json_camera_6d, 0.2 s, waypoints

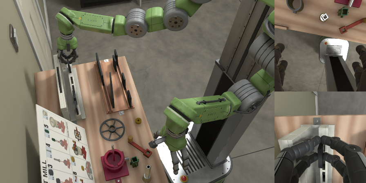R -351 -163 1409, -17 62 77, 95 -11 30, 0, tips 18 -5 146, 18 8 146, -18 10 146, -18 -10 146. L 117 212 997, -2 60 80, -43 -73 53, 126, tips 18 74 147, 18 -74 147, -18 -74 147, -18 74 147. Base. Camera 2009, 2 -60 -80
{"right": {"position": [-0.351, -0.163, 1.409], "rotation": [-0.268, -0.777, 0.570, 0.948, -0.109, 0.298], "gripper": 0.000, "thumb": [0.018, -0.005, 0.146], "index": [0.018, 0.008, 0.146], "middle": [-0.018, 0.010, 0.146], "ring": [-0.018, -0.010, 0.146]}, "left": {"position": [0.117, 0.212, 0.997], "rotation": [-0.904, 0.331, -0.269, -0.426, -0.730, 0.534], "gripper": 0.126, "thumb": [0.018, 0.074, 0.147], "index": [0.018, -0.074, 0.147], "middle": [-0.018, -0.074, 0.147], "ring": [-0.018, 0.074, 0.147]}, "base": [0.000, 0.000, 0.000]}

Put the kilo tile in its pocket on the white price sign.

{"right": {"position": [-0.351, -0.160, 1.413], "rotation": [-0.268, -0.777, 0.569, 0.934, -0.065, 0.352], "gripper": 0.001, "thumb": [0.018, -0.003, 0.145], "index": [0.018, 0.003, 0.145], "middle": [-0.018, 0.007, 0.144], "ring": [-0.018, -0.005, 0.144]}, "left": {"position": [0.117, 0.212, 0.997], "rotation": [-0.904, 0.330, -0.270, -0.426, -0.731, 0.533], "gripper": 0.126, "thumb": [0.018, 0.074, 0.147], "index": [0.018, -0.074, 0.147], "middle": [-0.018, -0.074, 0.147], "ring": [-0.018, 0.074, 0.147]}, "base": [0.000, 0.000, 0.000]}
